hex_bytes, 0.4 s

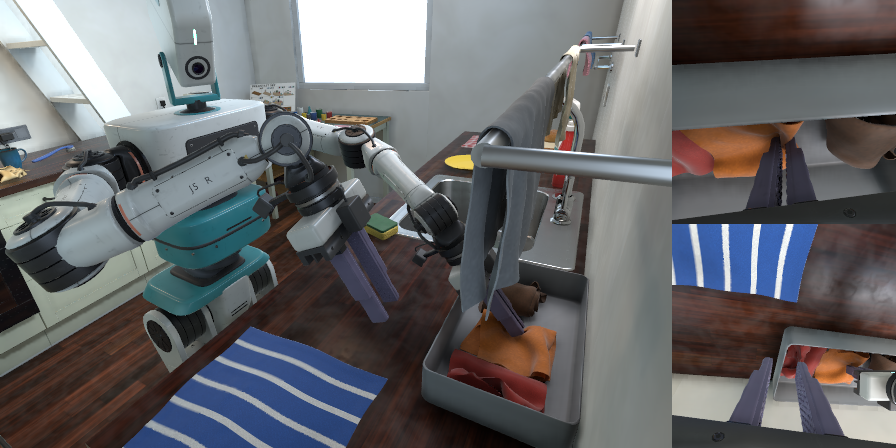R 45 342 441, 44 89 -10, 46 -13 88, 31. L 301 507 566, 55 80 -26, 43 0 91, 6. Base. Camera 1444, -3 44 90, 100 6 0

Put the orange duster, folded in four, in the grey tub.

800800800800800800C2C75C79D6F58007FC801FD9800800800
